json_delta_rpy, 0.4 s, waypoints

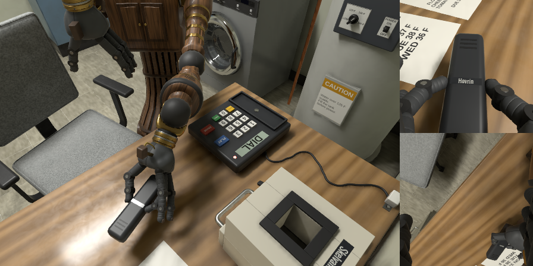R 664 33 289, 0 0 -100, 0 100 0, 126, tips 0 -75 145, 23 74 147, 0 74 147, -23 74 147. L 924 148 84, 78 -33 -53, -42 -91 -5, 41, tips 0 30 144, 23 -79 145, 0 -29 146, -23 -79 145. Camera 1198 330 640, -67 -7 -74, -7 100 -3

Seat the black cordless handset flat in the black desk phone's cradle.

{"right": {"position": {"x": -0.3, "y": -0.5, "z": 0.4}, "rotation": {"roll": 0.0, "pitch": -0.1, "yaw": 0.0}}, "left": {"position": {"x": -123.6, "y": 98.1, "z": 18.8}, "rotation": {"roll": -0.5, "pitch": -0.4, "yaw": 23.0}, "grip": 0.21, "thumb": {"thumb_x": 0.0, "thumb_y": -32.3, "thumb_z": -13.5}, "index": {"index_x": 0.0, "index_y": 0.4, "index_z": 0.2}, "middle": {"middle_x": 0.0, "middle_y": 47.3, "middle_z": -24.8}, "ring": {"ring_x": 0.0, "ring_y": 0.4, "ring_z": 0.2}}}
